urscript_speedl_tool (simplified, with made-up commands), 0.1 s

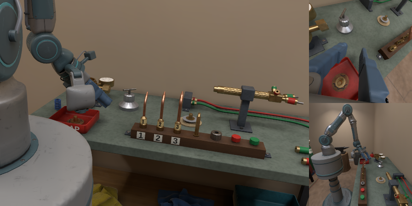R -122 329 846, 58 71 40, 54 3 -84, 36. Camera 404, 3 36 93, 100 -9 0

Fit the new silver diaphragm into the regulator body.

speedl(in_tool([0.168, 0.055, 0.143, -0.69, -0.20, 0.72]), a=5)
rq_move(152)
